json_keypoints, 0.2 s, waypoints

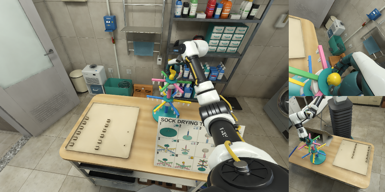R 545 -518 363, 0 0 -100, 99 16 0, 25, tips 15 26 124, 24 66 125, 6 67 125, -10 40 65, -21 39 59. Base. Head -30 42. Camera 65 -48 790, 64 -37 -67, -50 -87 0
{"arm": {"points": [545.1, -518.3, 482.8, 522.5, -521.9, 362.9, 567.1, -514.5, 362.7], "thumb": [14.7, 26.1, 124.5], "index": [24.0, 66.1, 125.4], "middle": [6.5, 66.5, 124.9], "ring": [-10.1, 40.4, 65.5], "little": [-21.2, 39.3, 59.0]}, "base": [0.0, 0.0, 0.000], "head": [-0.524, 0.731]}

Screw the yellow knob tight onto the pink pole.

{"arm": {"points": [545.5, -518.3, 482.4, 531.8, -519.9, 362.4, 559.3, -516.4, 362.5], "thumb": [18.8, 58.4, 111.7], "index": [22.0, 50.1, 120.4], "middle": [5.7, 51.8, 119.1], "ring": [-10.1, 40.4, 63.1], "little": [-21.1, 39.3, 57.6]}, "base": [0.1, 0.1, 0.000]}
